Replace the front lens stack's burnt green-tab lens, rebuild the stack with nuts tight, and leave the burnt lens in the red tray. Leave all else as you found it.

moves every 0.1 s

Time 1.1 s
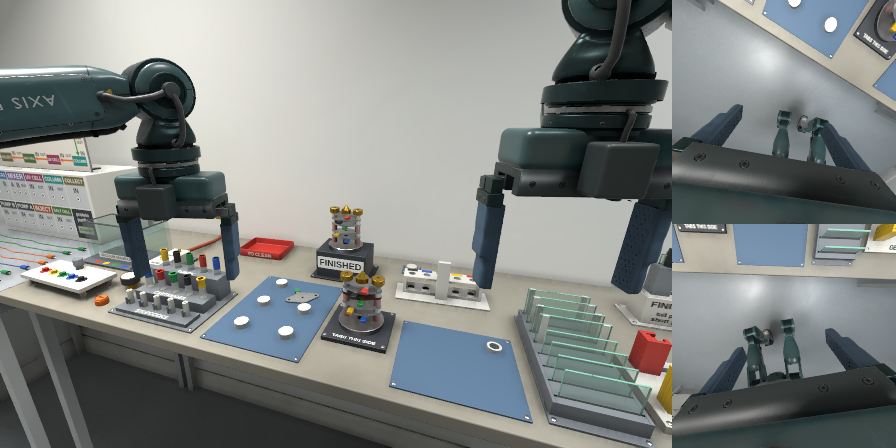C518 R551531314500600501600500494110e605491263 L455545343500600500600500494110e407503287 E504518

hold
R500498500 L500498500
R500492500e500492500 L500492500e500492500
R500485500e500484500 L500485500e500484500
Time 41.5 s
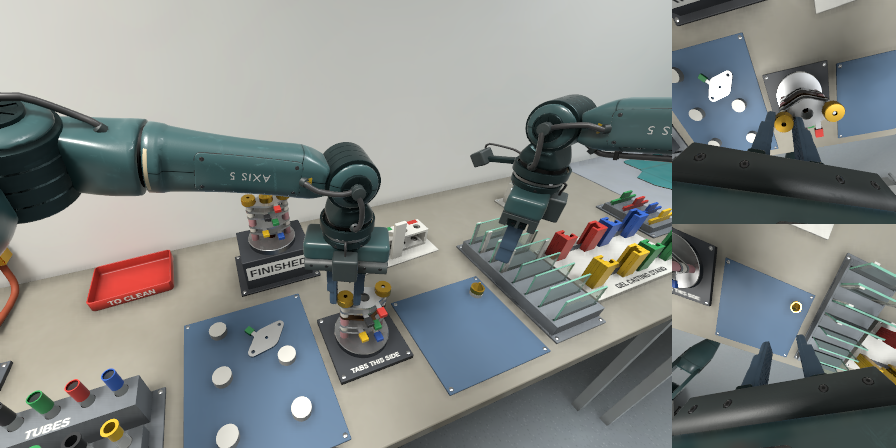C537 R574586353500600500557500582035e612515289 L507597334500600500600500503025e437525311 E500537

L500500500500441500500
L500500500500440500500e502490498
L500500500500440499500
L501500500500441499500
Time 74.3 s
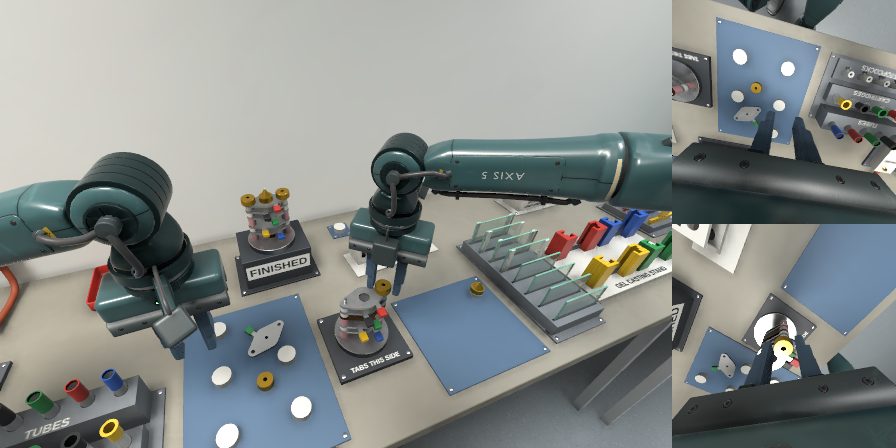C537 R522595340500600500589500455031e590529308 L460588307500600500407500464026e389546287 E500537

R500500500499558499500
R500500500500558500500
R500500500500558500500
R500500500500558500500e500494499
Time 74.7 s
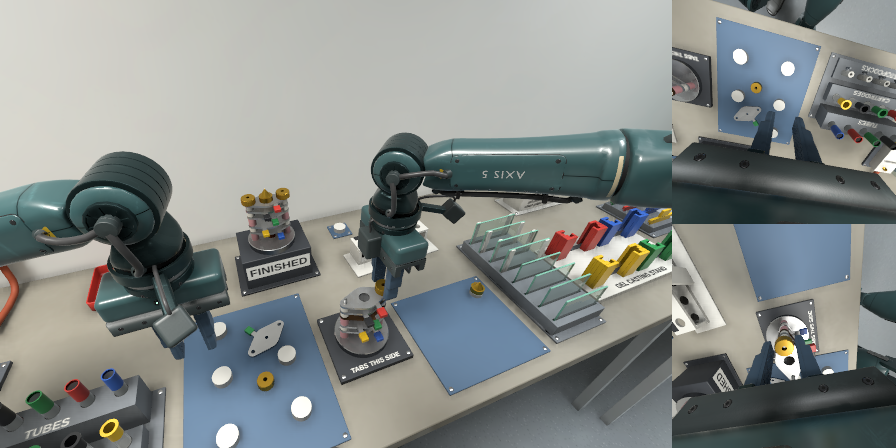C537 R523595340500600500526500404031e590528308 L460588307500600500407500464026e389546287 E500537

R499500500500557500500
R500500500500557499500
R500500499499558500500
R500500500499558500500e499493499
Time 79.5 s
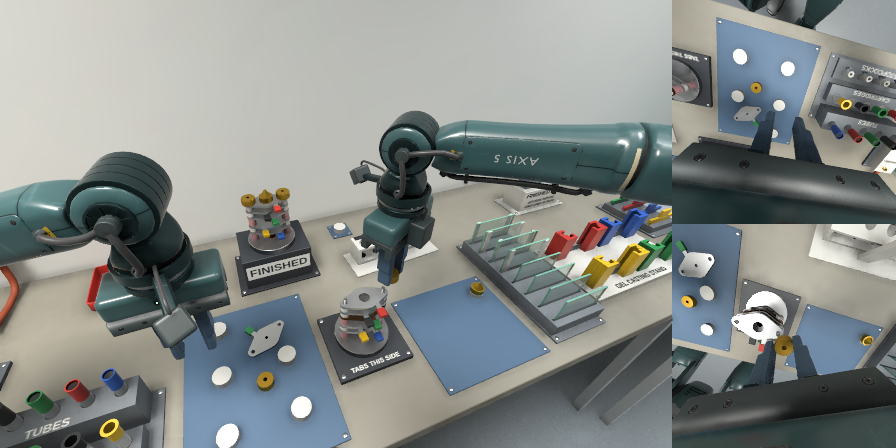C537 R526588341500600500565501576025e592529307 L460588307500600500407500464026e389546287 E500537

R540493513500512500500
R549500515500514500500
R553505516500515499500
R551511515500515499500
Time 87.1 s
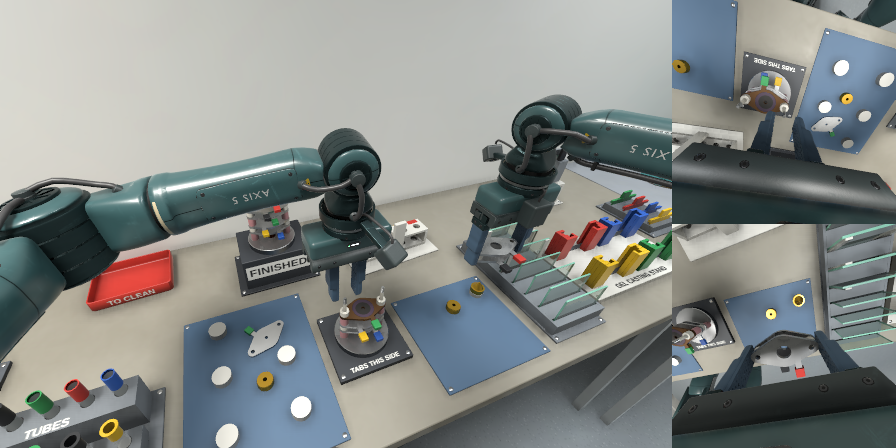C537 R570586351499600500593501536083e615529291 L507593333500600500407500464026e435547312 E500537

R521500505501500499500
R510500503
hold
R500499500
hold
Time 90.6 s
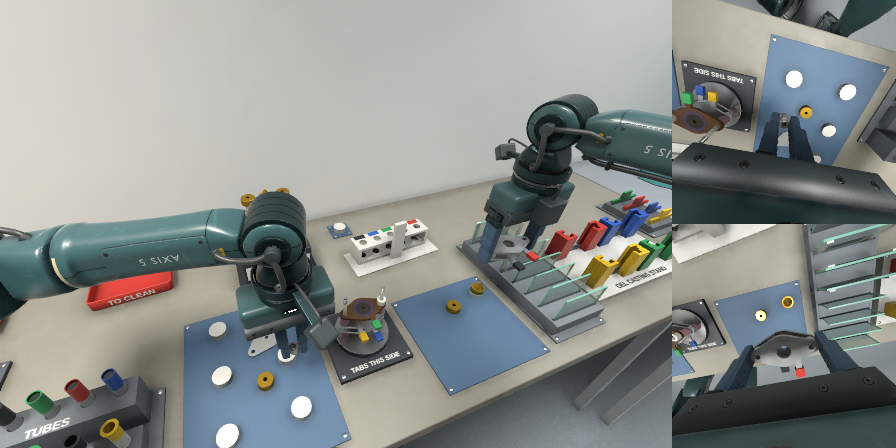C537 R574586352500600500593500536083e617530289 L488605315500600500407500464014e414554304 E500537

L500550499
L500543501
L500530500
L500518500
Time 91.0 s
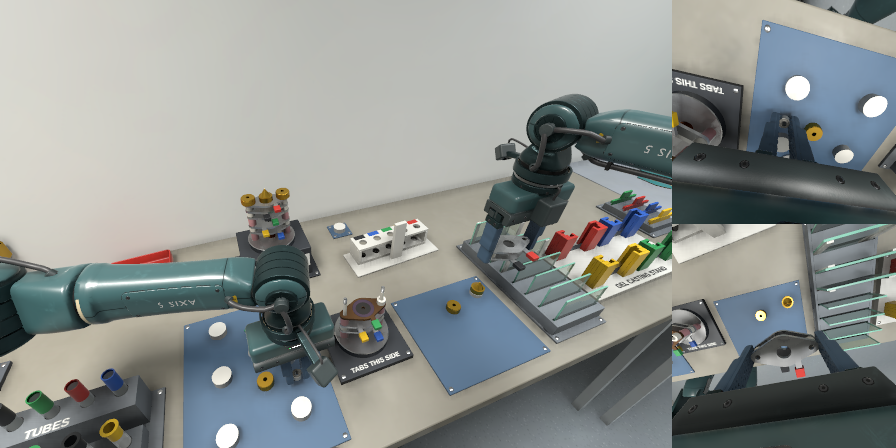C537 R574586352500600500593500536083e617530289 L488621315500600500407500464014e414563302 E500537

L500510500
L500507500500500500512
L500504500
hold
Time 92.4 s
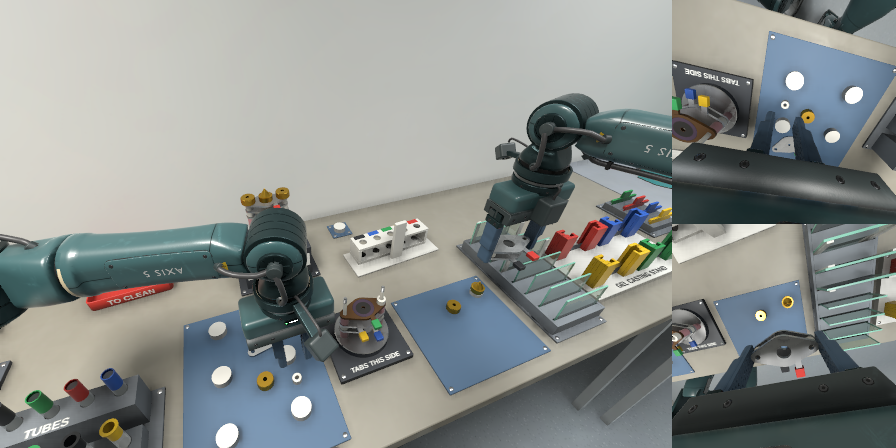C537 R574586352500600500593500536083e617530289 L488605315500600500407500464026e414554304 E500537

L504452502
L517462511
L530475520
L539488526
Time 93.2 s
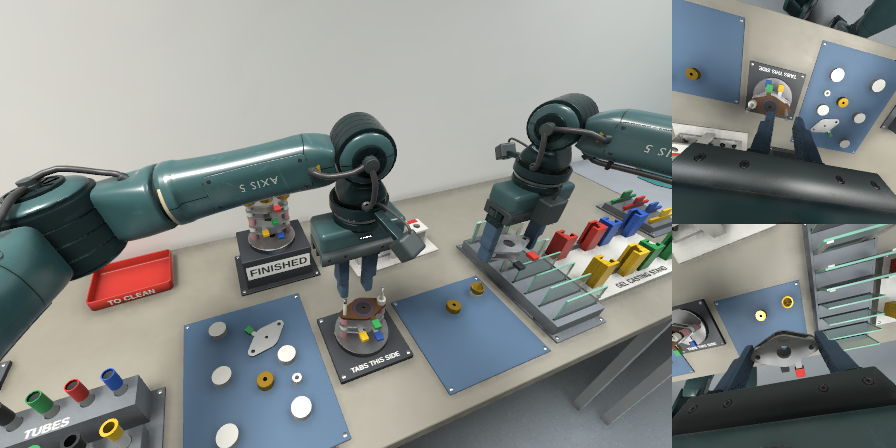C537 R574586352500600500593500536083e617530289 L512587332500600499407500464026e441544313 E500537

L535510524
L521514516
L509515507
L501511502
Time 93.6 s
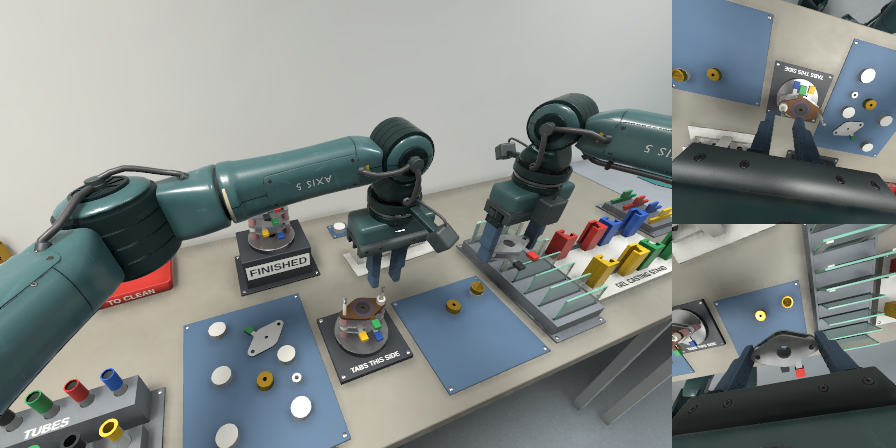C537 R574586352500600500593500536083e617530289 L522592339500600500407500464026e452545313 E500537

hold
L500501500
hold
hold
L500510500
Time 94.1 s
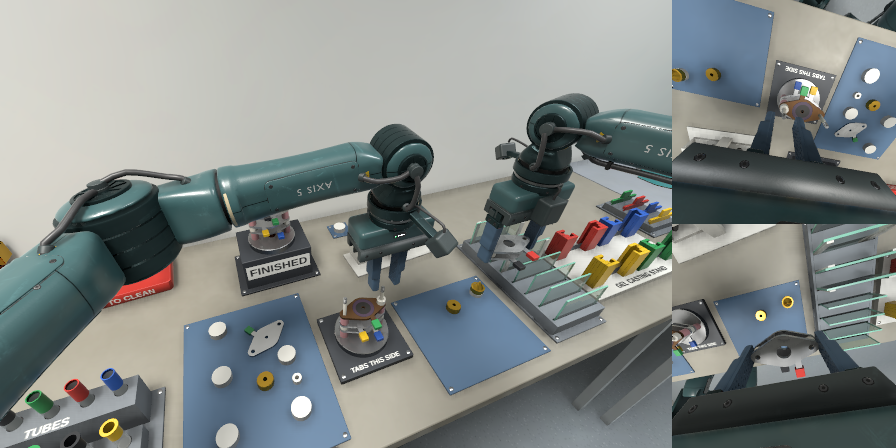C537 R574586352500600500593500536083e617530289 L522593339500600500407500464026e452545313 E500537

L500519500
L500522501
L500520501
L500516500
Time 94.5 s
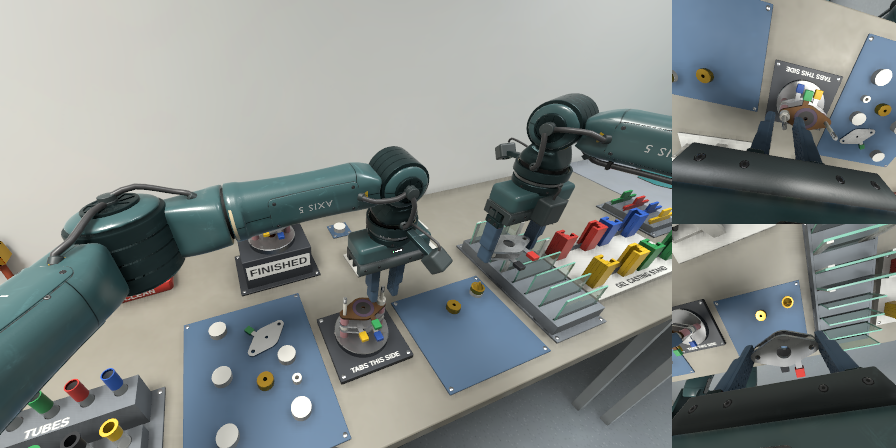C537 R574586352500600500593500536083e617530289 L522602339500600500407500464026e452549312 E500537

L500511500
L500506500
hold
hold
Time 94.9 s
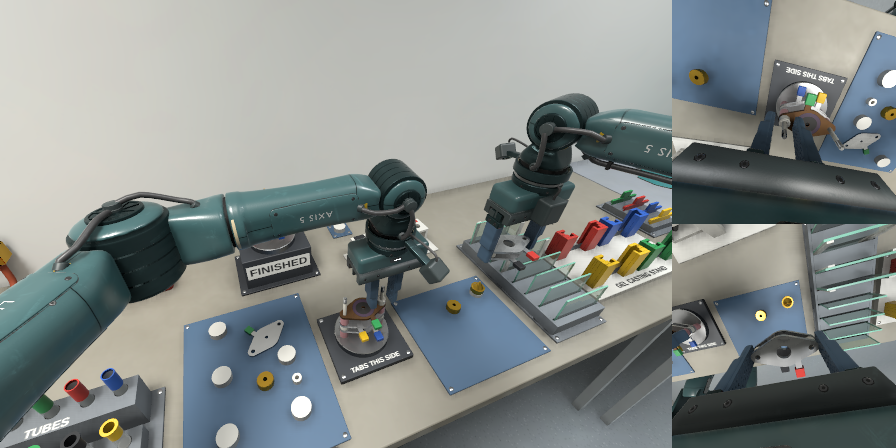C537 R574586352500600500593500536083e617530289 L522605339500600500407500464026e452551312 E500537

L500500500500500500485
hold
hold
hold
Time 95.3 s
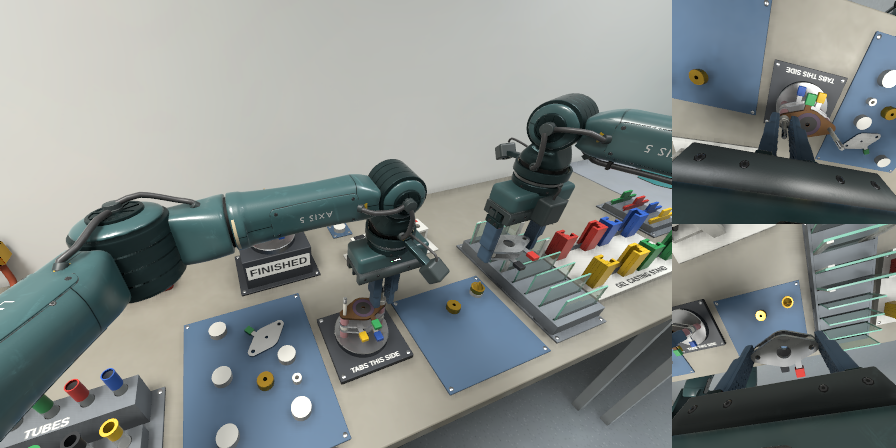C537 R574586352500600500593500536083e617530289 L522605339500600500407500464014e452551312 E500537

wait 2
L500494499
L500487499
L500480500
L500477500
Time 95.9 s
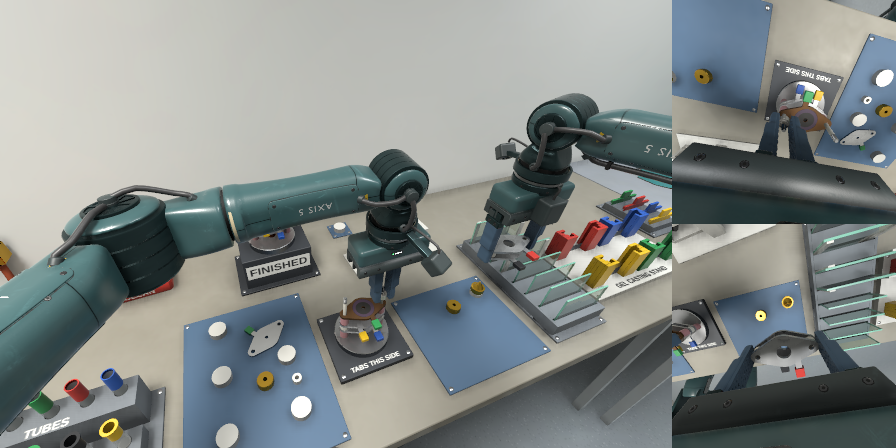C537 R574586352500600500593500536083e617530289 L522600339500600500407500464014e452549312 E500537

L500475500
L498475498
L491479492
L481484485
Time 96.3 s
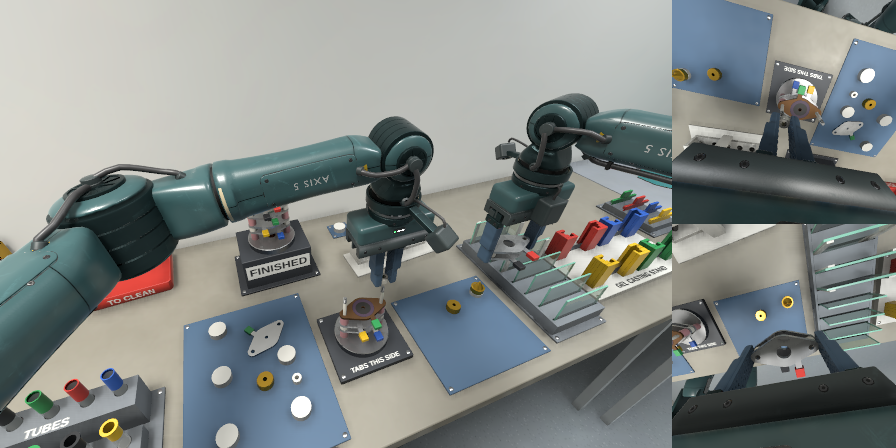C537 R574586352500600500593500536083e617530289 L521590338500600500407500464014e450544313 E500537

L470492477
L463499470
L460502466
L460502466
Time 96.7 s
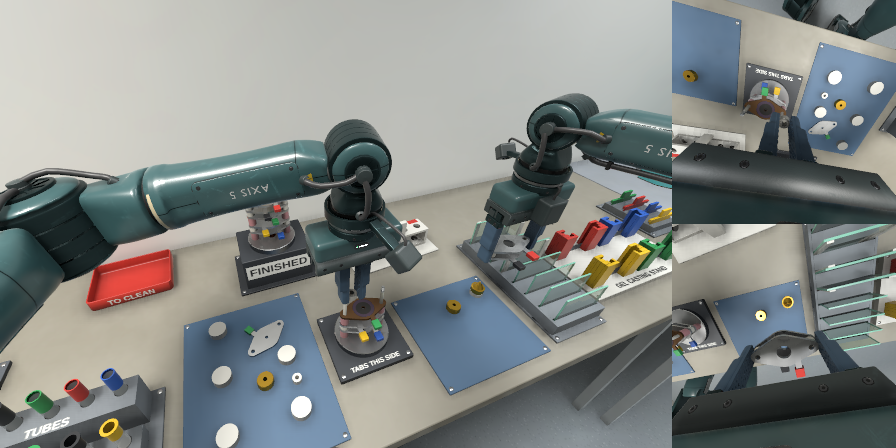C537 R574586352500600500593500536083e617530289 L507588326501600501407501464014e434545312 E500537

L459503466
L459504467
L460507467
L462514469
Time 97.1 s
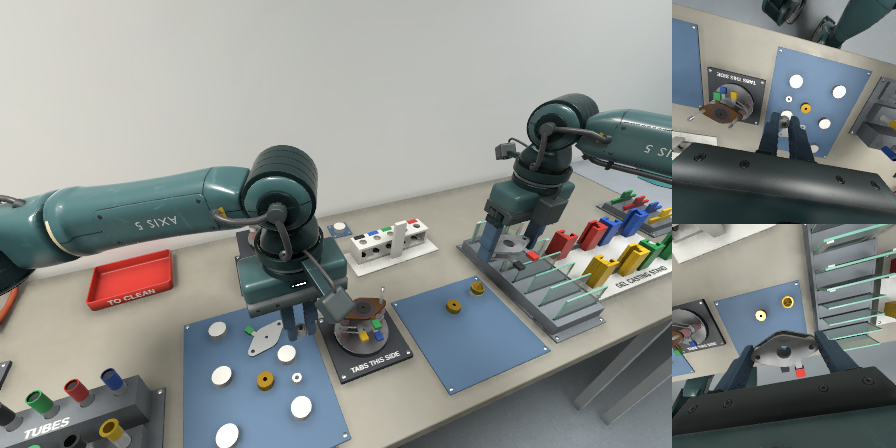C537 R574586352500600500593500536083e617530289 L490590312501600501407501464014e416547306 E500537

L469526474
L476538480
L486547488
L494549495
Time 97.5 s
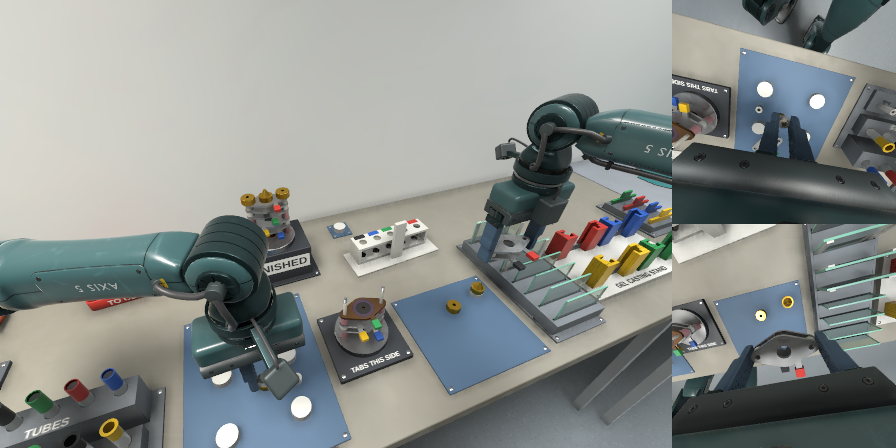C537 R574586352500600500593500536083e617530289 L480604304500600500407500464014e405555299 E500537

L498545499
L499538500
L500527500
L500517500
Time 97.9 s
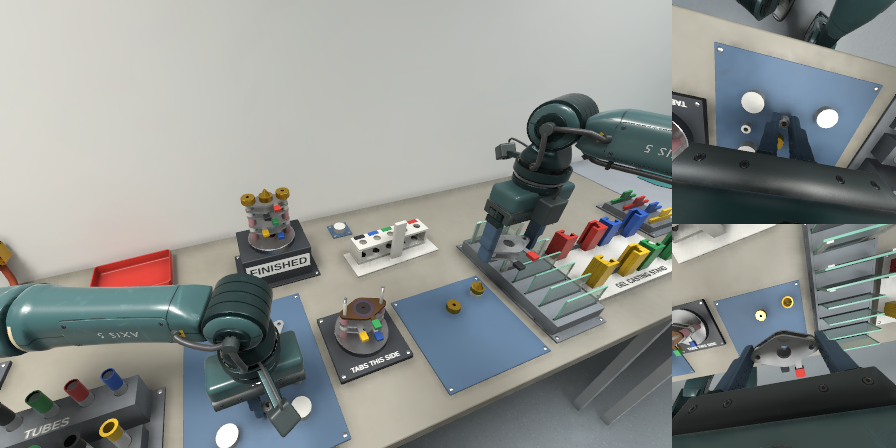C537 R574586352500600500593500536083e617530289 L479620303500600500407500464014e404563296 E500537

L501510500
L500507500500500500512
L500504500
hold
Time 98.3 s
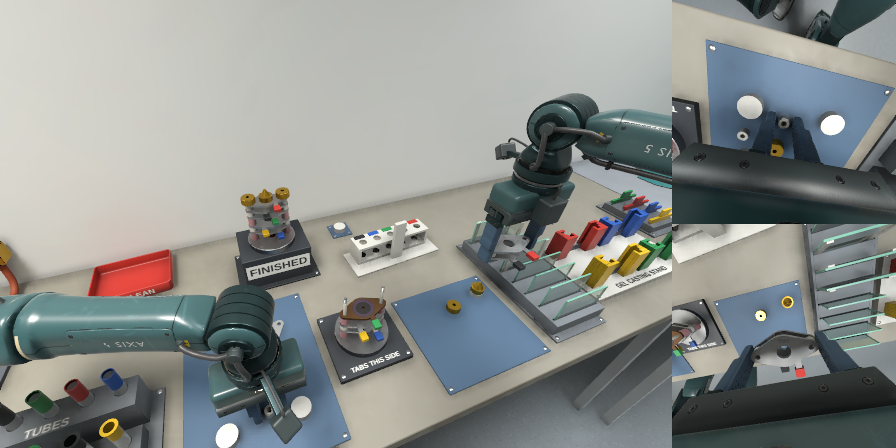C537 R574586352500600500593500536083e617530289 L479624303500600500407500464026e404565295 E500537

hold
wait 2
L500491500
L500482500500500500540
L500474500500500500540
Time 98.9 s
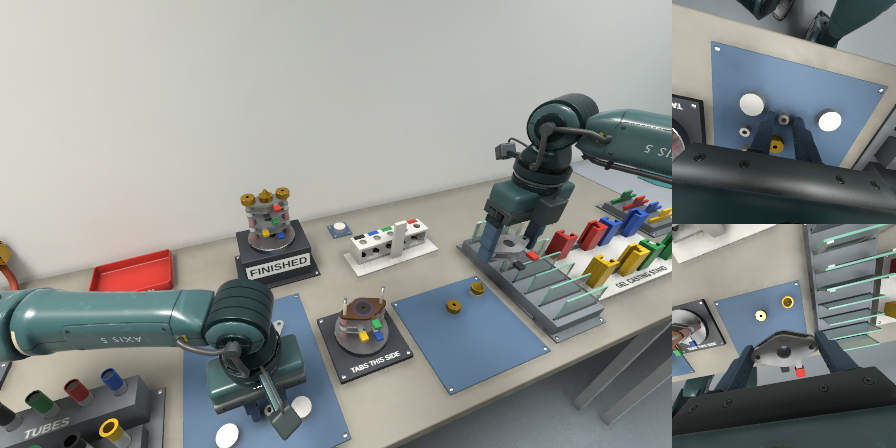C537 R574586352500600500593500536083e617530289 L479620303500600500407500464027e404563296 E500537

L500470500500500500540
L500461500500500500540e501478507
L501452501500500500540
L506448505500500500540
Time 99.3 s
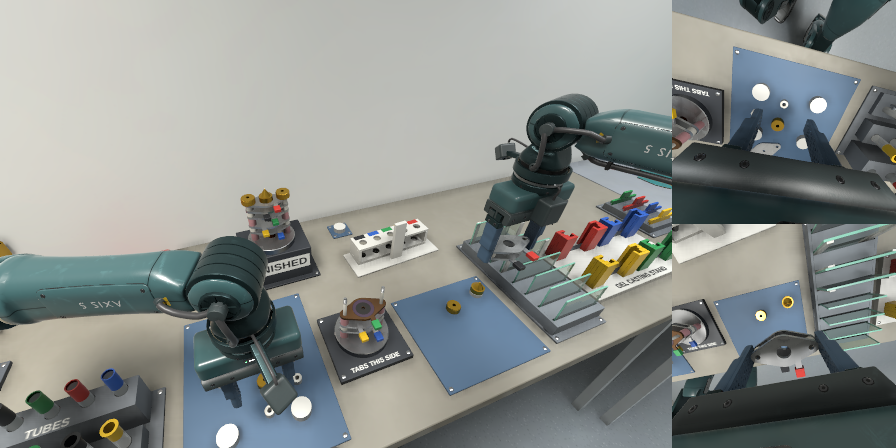C537 R574586352500600500593500536083e617530289 L479604303500600500407500464063e404555299 E500537

L513451511
L523464521
L533478530
L538490535
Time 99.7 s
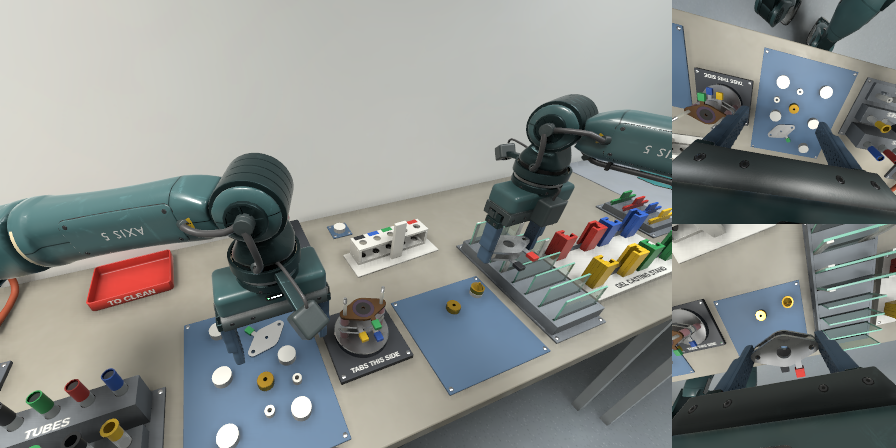C537 R574586352500600500593500536083e617530289 L488589312500600500407500464094e415547306 E500537

L539497536
L540501537
L540502537
L538505536
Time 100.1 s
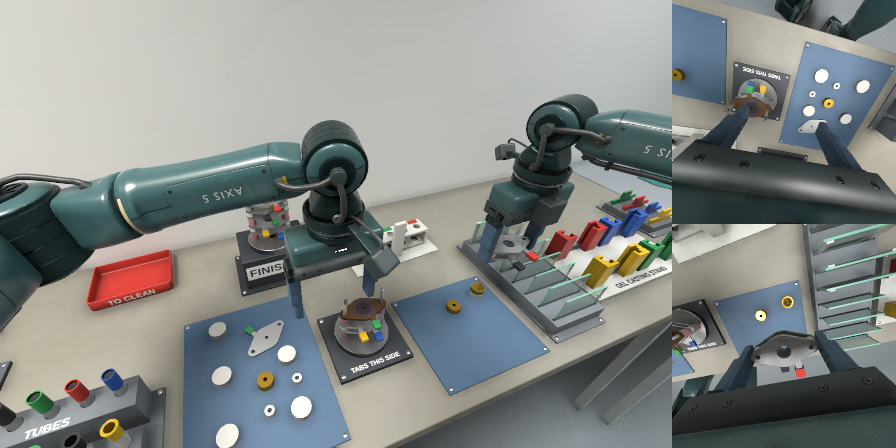C537 R574586352500600500593500536083e617530289 L505588327500600499407500464094e433545311 E500537

L534509532
L522514521
L509516509
L501512503
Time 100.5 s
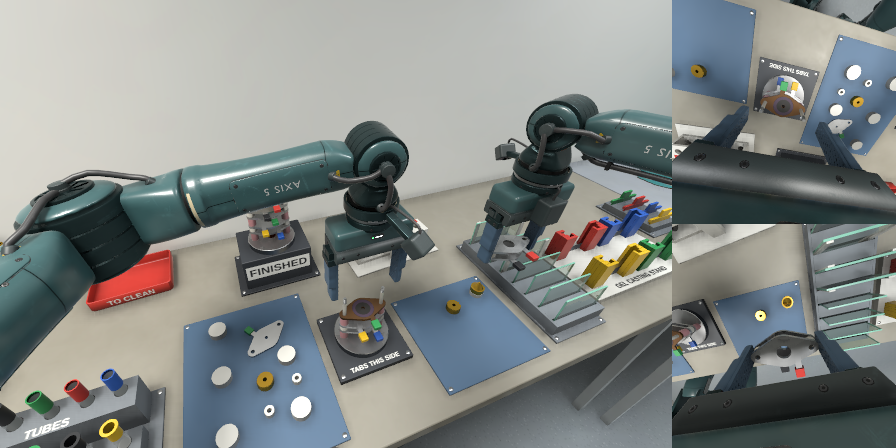C537 R574586352500600500593500536083e617530289 L515592336500600499407500464094e444546313 E500537

L500505501
hold
L500501500
hold
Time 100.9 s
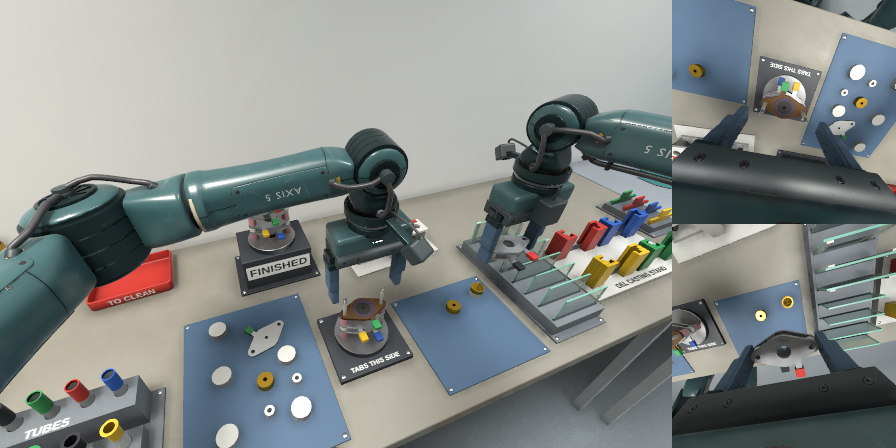C537 R574586352500600500593500536083e617530289 L515594336500600500407500464094e444546313 E500537

hold
hold
L500510500
L500521500
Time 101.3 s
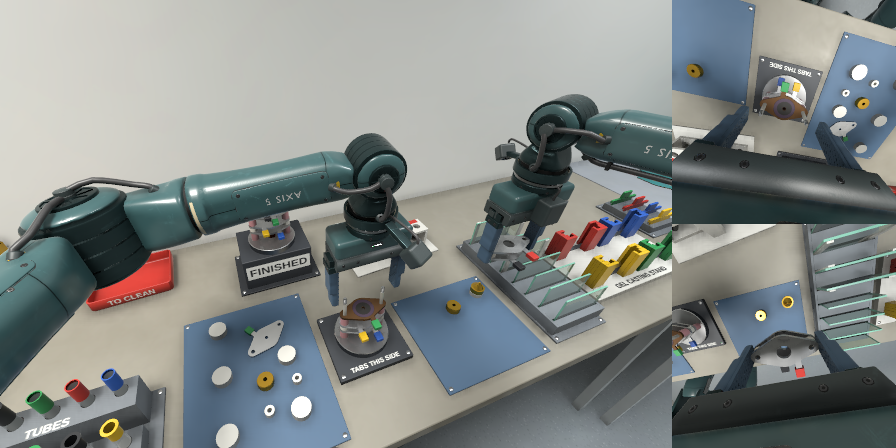C537 R574586352500600500593500536083e617530290 L515597336500600500407500464094e444547313 E500537

L500526500
L499524500
L500518500
L500513500
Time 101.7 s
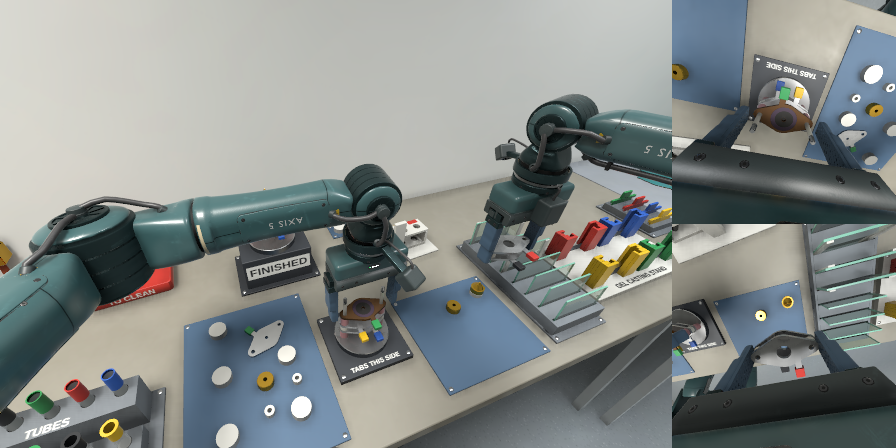C537 R574586352500600500593500536083e617530289 L515605336500600500407500464094e443552312 E500537

L500507500
hold
L500500500
L500500499500500500480
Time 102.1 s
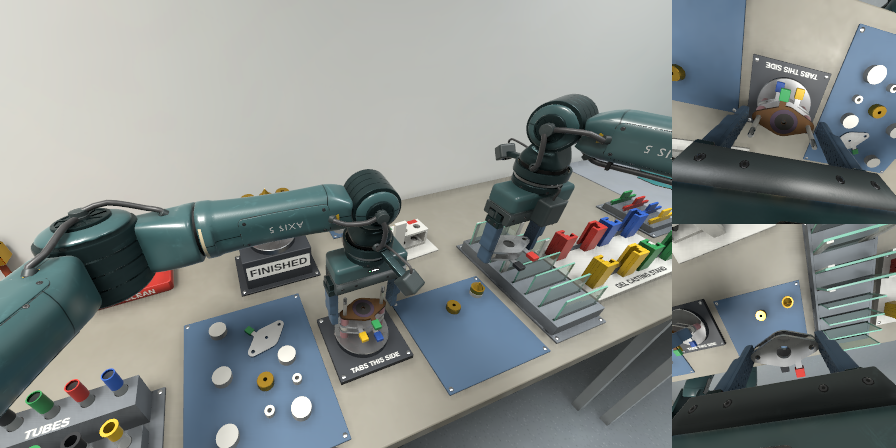C537 R574586352500600500593500536083e617530289 L514607336500600500407500464094e443553312 E500537

hold
L500500500
hold
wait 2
L500493500
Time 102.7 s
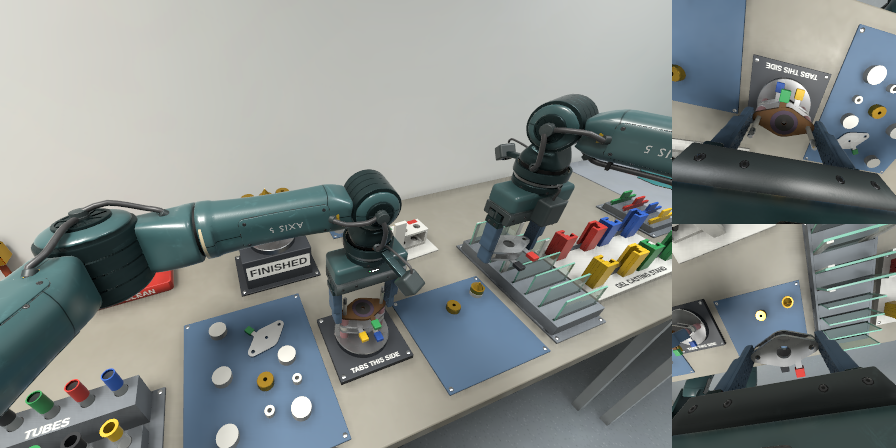C537 R574586352500600500593500536083e617530289 L514607336500600500407500464082e443553312 E500537

L500486500
L500477500
L500473500
L500470500
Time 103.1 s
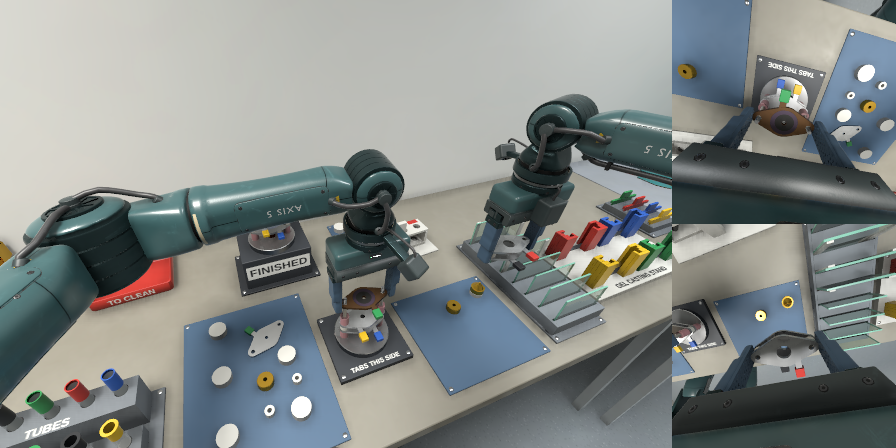C537 R574586352500600500593500536083e617530289 L514599336500600500407500464082e443549312 E500537

L498472500
L487476503500502500500
L474482507500507500500
L460490511500520500500
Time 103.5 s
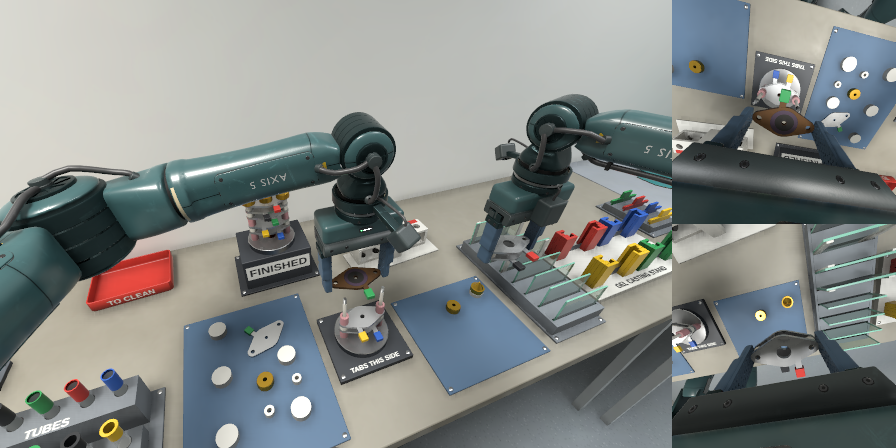C537 R574586352500600500593500536083e617530289 L509589338500600500405500468082e439544312 E500537

L452496513500533500500
L447499515500540500500
L446499515500542501500
L446499515500542501500
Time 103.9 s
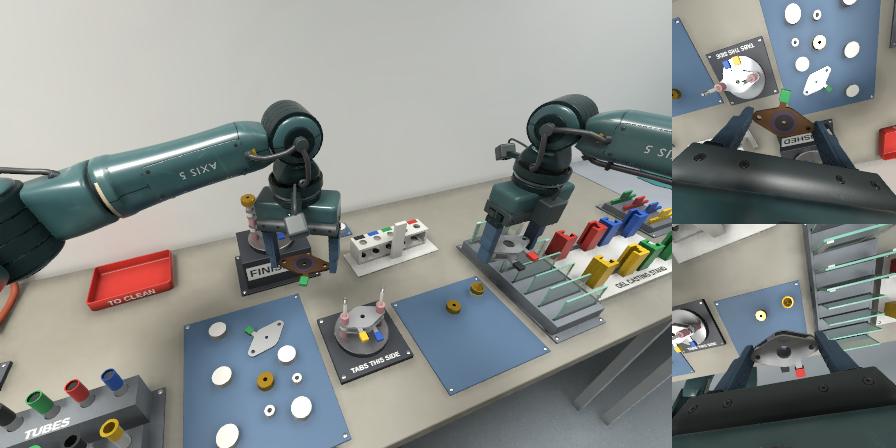C537 R574586352500600500593500536083e617530289 L488587343500600500402500520082e422543309 E500537

L446499514500542501500
L446500514500542500500
L447500514500542500500
L447499515500542500500
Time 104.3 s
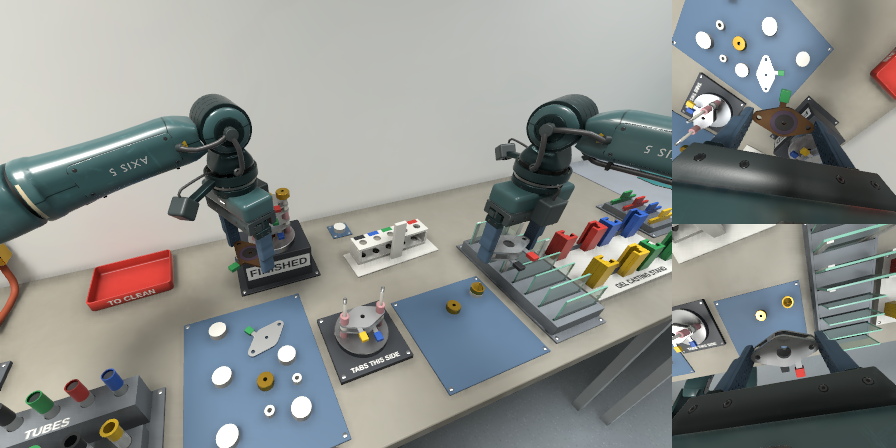C537 R574586352500600500593500536083e617530289 L465587349500600500431501573082e407543302 E500537

L447499515500542501500
L447499515500542501500
L447499514500542501500
L447499514501542500500
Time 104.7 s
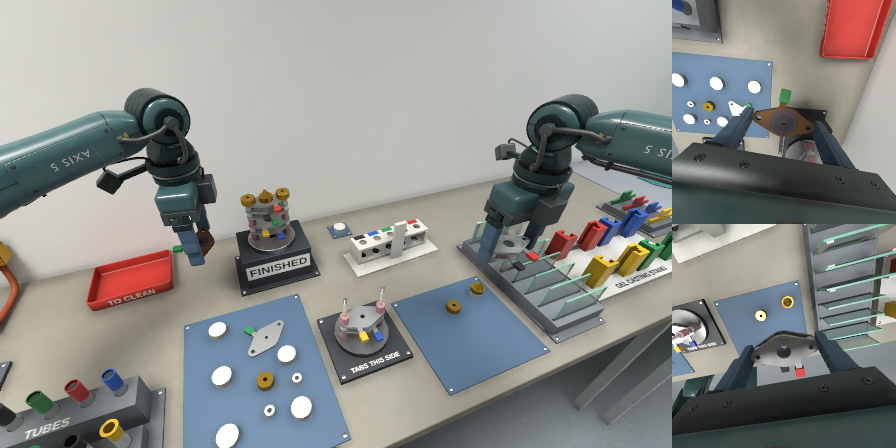C537 R574586352500600500593500536083e617530289 L443587355500600499485501599082e398542296 E500537

L446499515501542500500
L446499515500542500500
L447500515500542501500
L447501514500542501500
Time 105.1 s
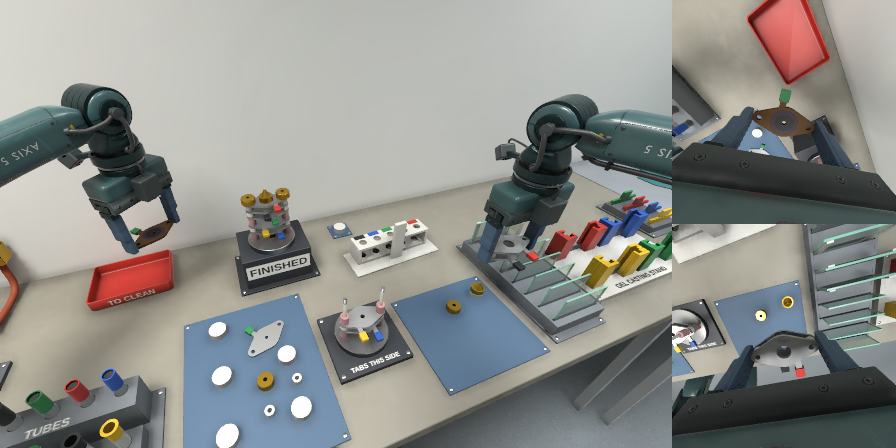C537 R574586352500600500593500536083e617530289 L420587362500600499544500590082e394541292 E500537

L448504514501541501500
L452514513501534500500
L459527512500524500500
L473539508500513501500
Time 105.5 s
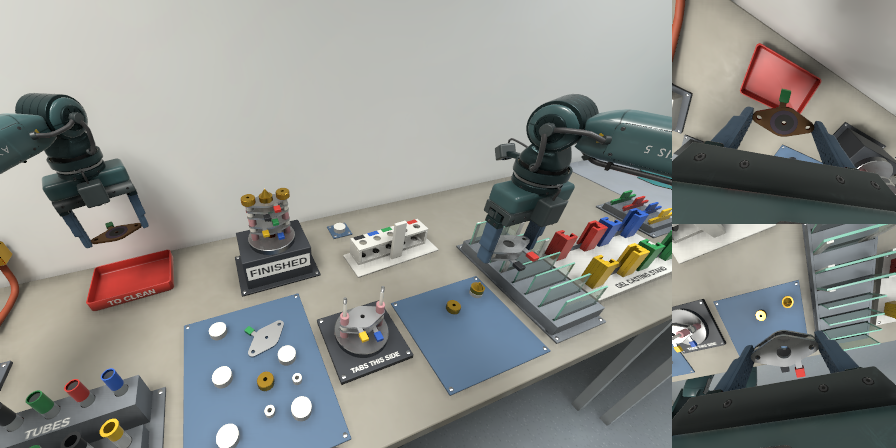C537 R574586352500600500593500536083e617530289 L400593367501600500580500560082e394542292 E500537

L485545505
L495538502
L499525500
L501511500
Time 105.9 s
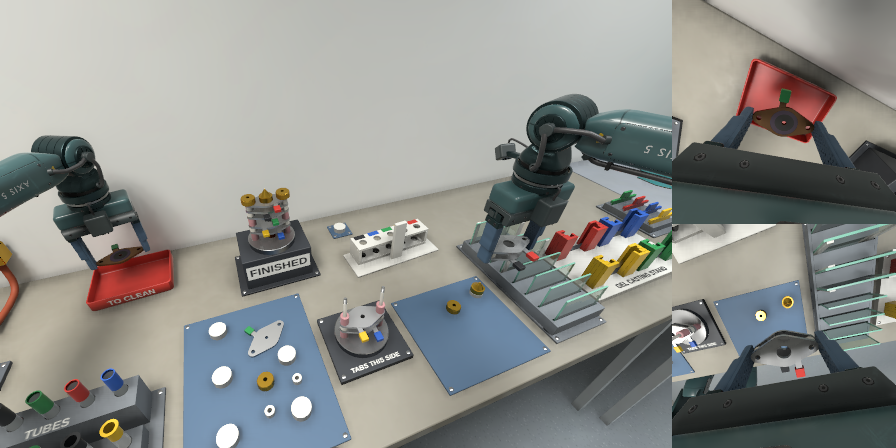C537 R574586352500600500593500536083e617530289 L396608368499600500583501556082e395548293 E500537

hold
hold
hold
hold
L501505498
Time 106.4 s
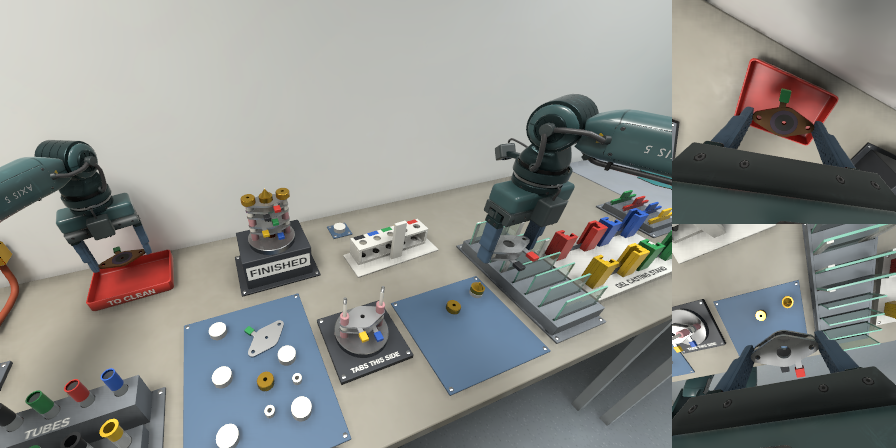C537 R574586352500600500593500536083e617530289 L396609368499600500583500556082e396548293 E500537

L502511497500500499500
L503516496
L504517496
L503518497
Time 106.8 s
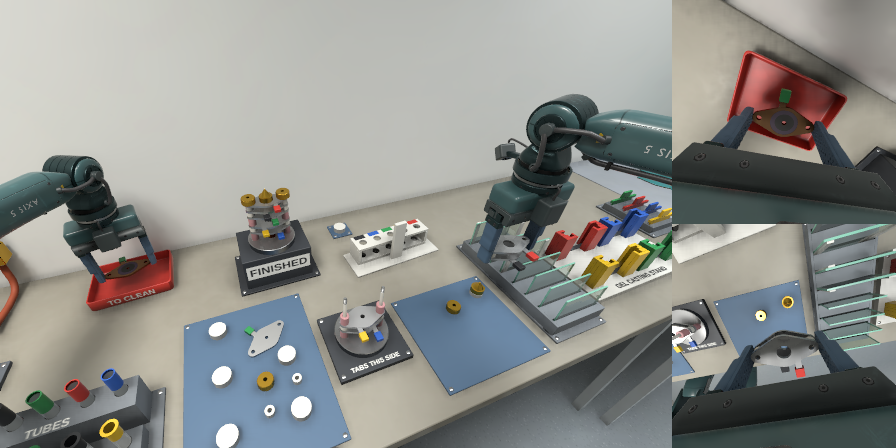C537 R574586352500600500593500536083e617530289 L397616366500600500583500556082e395551292 E500537

L501518499
L500516500
L500515500
L500512500
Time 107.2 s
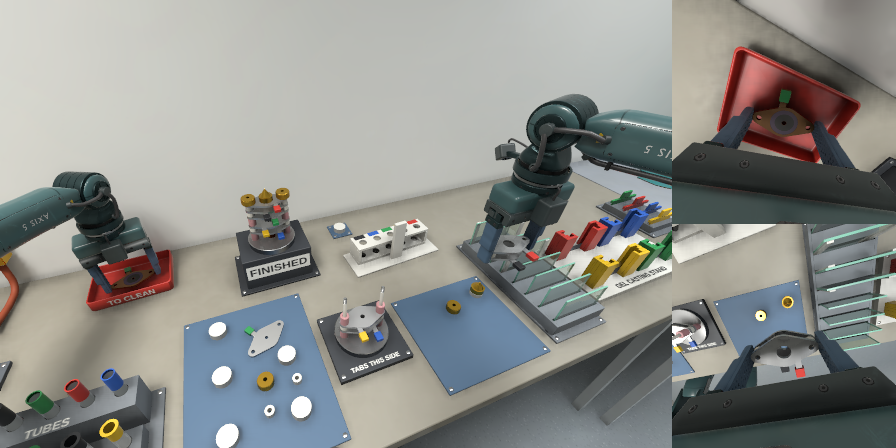C537 R574586352500600500593500536083e617530289 L397623366500600500583500556082e396554292 E500537

L500509500500500500510
L500504500500500500509
L500501500
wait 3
L500494500
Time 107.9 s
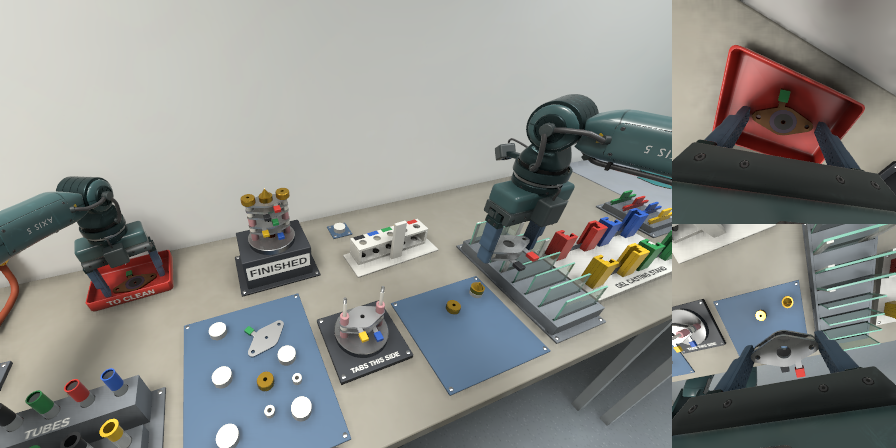C537 R574586352500600500593500536083e617530289 L397624366500600500583500556091e397555293 E500537

L500487500
L500480500
L500475500500500500509
L499466500
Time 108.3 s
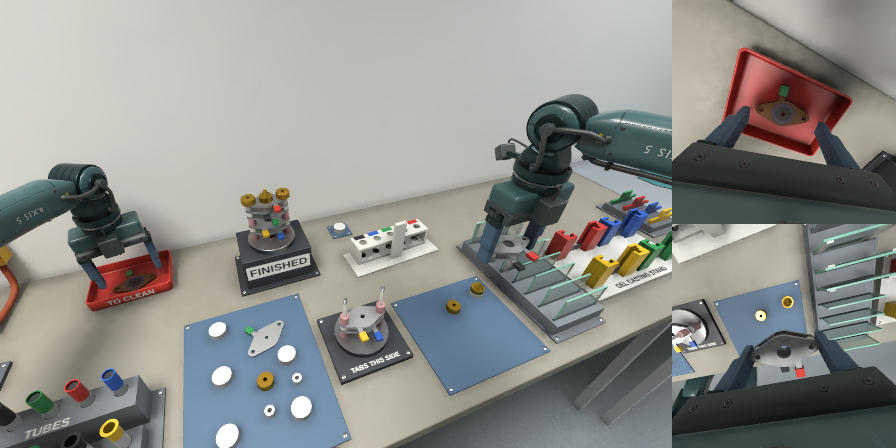C537 R574586352500600500593500536083e617530289 L397617367500600500583500556091e395552292 E500537

L500459499500499500500
L504452498500497500500
L510450495500495500500
L524458489500494500500
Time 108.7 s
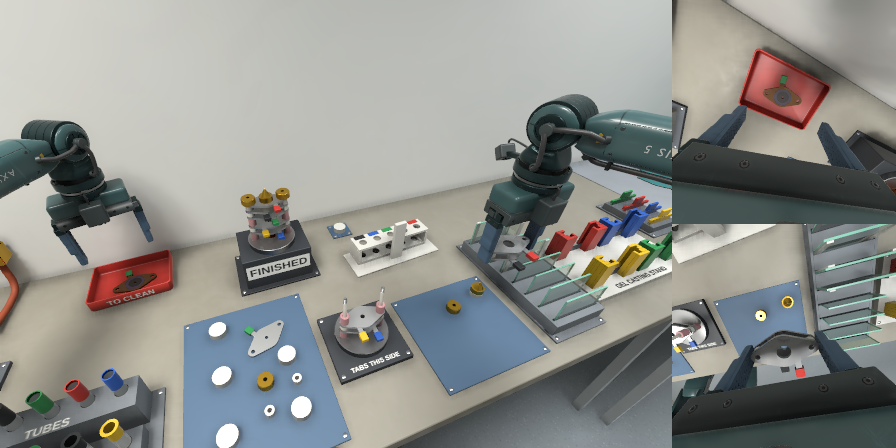C537 R574586352500600500593500536083e617530289 L399598366500600500580500560100e392544291 E500537

L538471483500493500500
L547486479499494500500
L551496478499494500500
L552502477499494499500e500501500
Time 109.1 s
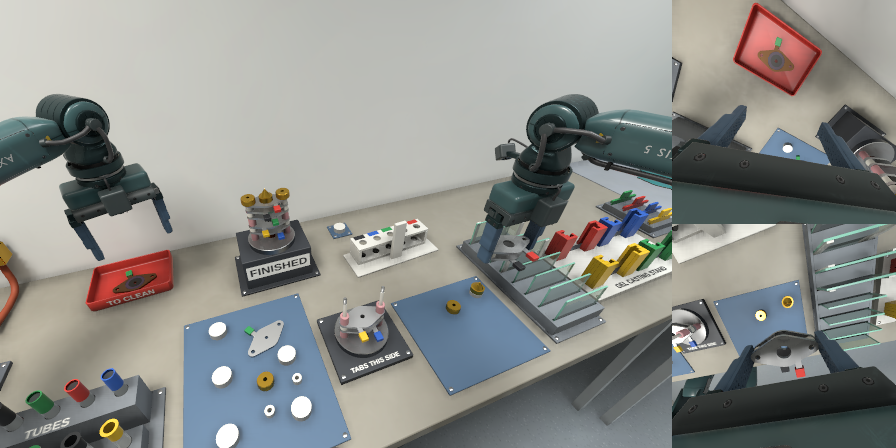C537 R574586352500600500593500536083e617530289 L417590358499600500575500567100e390542288 E500537

L552502477500494499500e502501502
L552502477500494499500e505502505
L553503477500494499500e509503509
L553503477499494500500e512500512
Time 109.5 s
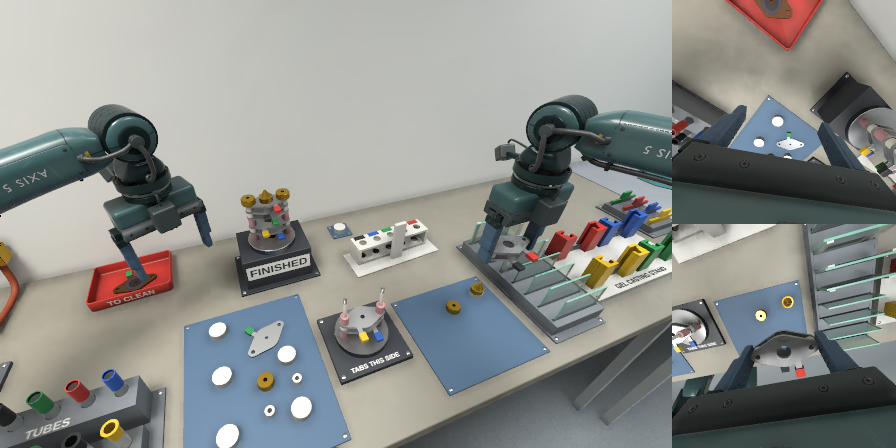C537 R574586352500600500593500536083e617530289 L439591348500600501568499573100e392543290 E500537

L552503477499494500500e515501514
L552504478500494500500
L550508478500493499500
L545521480500493499500
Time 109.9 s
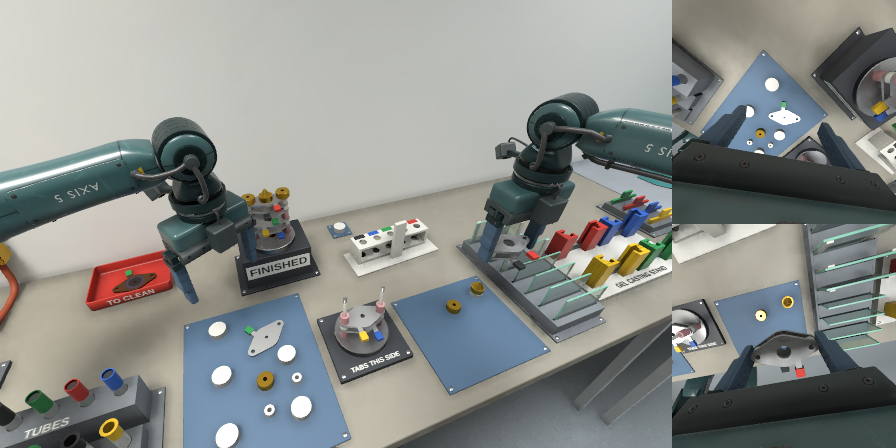C537 R574586352500600500593500536083e617530290 L461592339500600501561500579100e399544297 E500537

L537533484500494499500
L523544490500496500500
L511548495500497500500
L503539499
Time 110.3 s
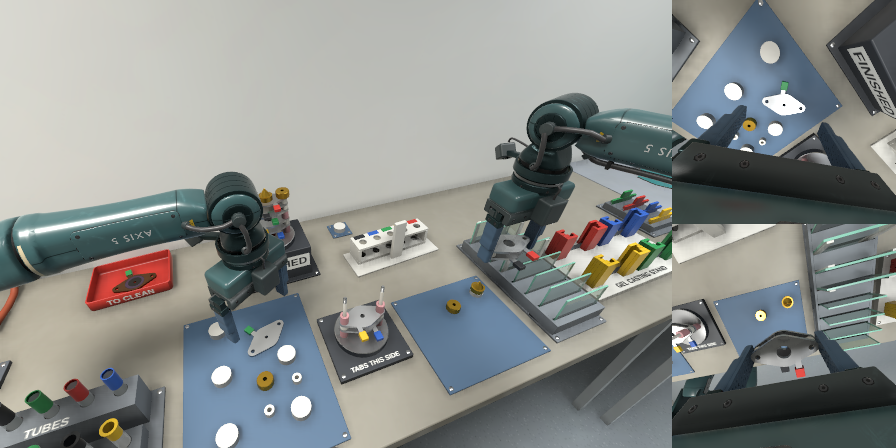C537 R574586352500600500593500536083e617530289 L472609334500600500556500583100e405552300 E500537

L500526500
L500512500
L500504500
hold
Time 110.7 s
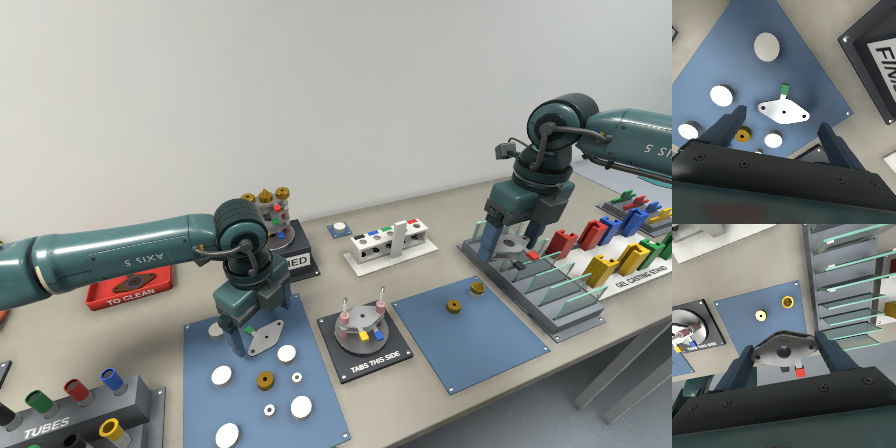C537 R574586352500600500593500536083e617530289 L472616334500600501555500583100e406555299 E500537

hold
hold
L500502500
L500506500
L500509500
